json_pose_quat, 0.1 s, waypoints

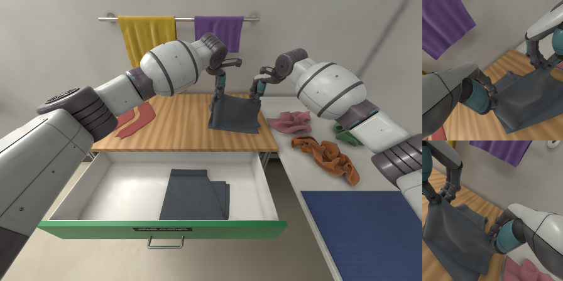R 964 -226 303, 4 15 -99, 99 14 6, 0, tips 24 54 151, 31 72 154, 6 70 154. L 962 -41 332, 1 0 -100, -99 14 -1, 0, tips 24 -50 152, 32 -71 154, 5 -70 154. Base. Head 0 42. Camera 236 0 673, 74 0 -67, 0 -100 0
{"right": {"position": [0.964, -0.226, 0.303], "rotation": [0.034, -0.653, -0.753, -0.067], "gripper": 0.000, "thumb": [0.024, 0.054, 0.151], "index": [0.031, 0.072, 0.154], "middle": [0.006, 0.070, 0.154]}, "left": {"position": [0.962, -0.041, 0.332], "rotation": [0.005, -0.656, 0.755, -0.003], "gripper": 0.000, "thumb": [0.024, -0.050, 0.152], "index": [0.032, -0.071, 0.154], "middle": [0.005, -0.070, 0.154]}, "base": [0.000, 0.000, 0.000], "head": [0.000, 0.734]}

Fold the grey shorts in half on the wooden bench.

{"right": {"position": [0.939, -0.230, 0.315], "rotation": [0.009, -0.655, -0.755, -0.034], "thumb": [0.026, 0.077, 0.140], "index": [0.029, 0.053, 0.146], "middle": [0.006, 0.063, 0.150]}, "left": {"position": [0.937, -0.042, 0.324], "rotation": [-0.001, -0.655, 0.756, 0.001], "thumb": [0.025, -0.077, 0.139], "index": [0.029, -0.050, 0.145], "middle": [0.007, -0.061, 0.150]}, "base": [0.001, 0.000, 0.000], "head": [-0.005, 0.734]}
